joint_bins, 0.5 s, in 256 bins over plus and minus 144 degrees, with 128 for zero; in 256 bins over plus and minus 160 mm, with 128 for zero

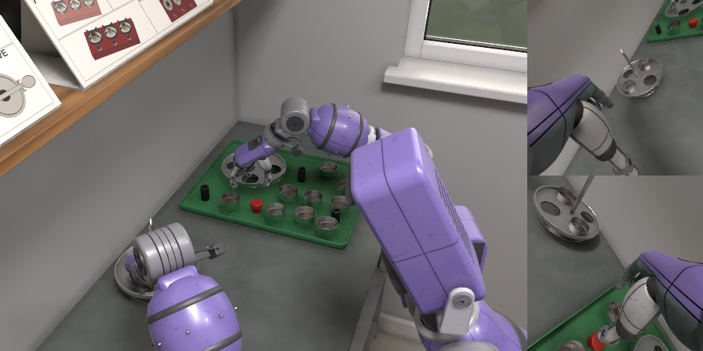R joints 121 101 -65 99 91 -73 -8, 428 -544 134, 2 -14 -99, 100 7 1, 42, tips 15 7 124, 15 86 125, 6 44 74, -10 40 66. L joints 126 5 -46 69 74 -94 -1, 580 -74 226, 1 0 -100, -50 86 -1, 66, tips 15 9 124, 15 -101 125, 6 -44 74, -10 -40 66. Torso joints 302. Base. Camera 406 614 952, -1 -82 -57, -100 1 0

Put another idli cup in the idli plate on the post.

132 137 118 119 140 130 102 113 128 128 128 128 128 128 128 128 128 128 128 128 128 128 128 128 128 128 128 175 128 128 128 128 128 128 128 128 128 128 128 128 130 128 128 128
